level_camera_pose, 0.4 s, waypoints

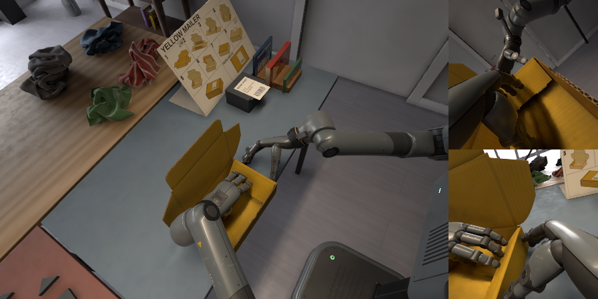R 36 737 406, -46 61 -65, -76 11 64, 94, tips 17 -9 123, 28 100 125, 6 102 125, -18 102 121. L -38 758 317, 15 94 32, -59 34 -73, 96, tips 14 10 122, 29 -108 122, 6 -106 123, -18 -111 119. Base. Camera 794, -8 83 55, 100 10 0
R509684351454561435424511564094t500500500i500500500m500500500r500500500 L490689329515594532441534427096t500500500i500500500m500500500r500500500 B500500500

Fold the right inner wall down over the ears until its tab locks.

R509685352452561437425509566093i500502499 L491694330508597522440522423096t503506499i500499500m500496500
